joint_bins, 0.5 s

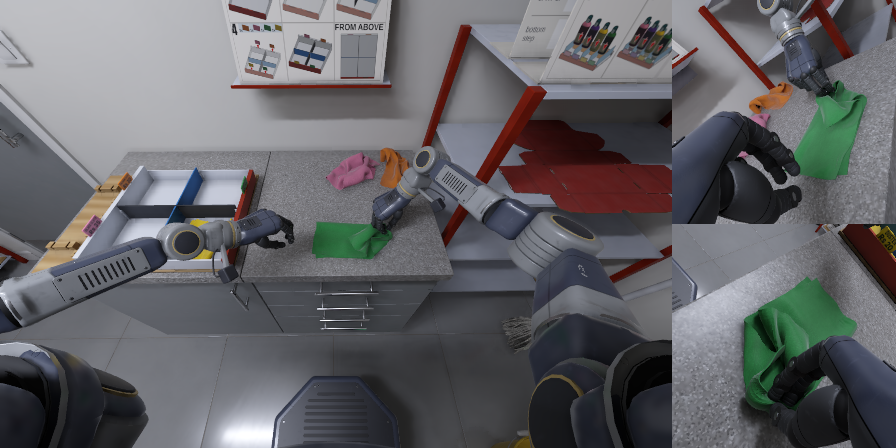R joints 26 70 -83 45 101 -79 -91, 565 -155 28, 3 -13 -99, -25 96 -13, 0, tips 16 42 122, 24 55 125, 7 54 124, -10 43 56, -22 41 51. L joints 70 78 -113 107 102 -16 -36, 463 132 108, 23 -30 -93, -57 73 -37, 7, tips 15 -36 125, 24 -58 125, 6 -58 125, -10 -40 67, -21 -39 59. Torso joints 651. Base. Head 0 52. Camera 110 1 635, 61 0 -79, 0 -100 0

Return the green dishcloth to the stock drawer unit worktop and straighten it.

154 119 133 141 125 141 149 0 128 128 128 128 128 128 128 128 128 128 128 128 128 128 128 128 128 128 128 128 128 128 20 128 128 128 128 128 128 128 128 128 128 128 128 128 128 128 128 128 128 128 128 128
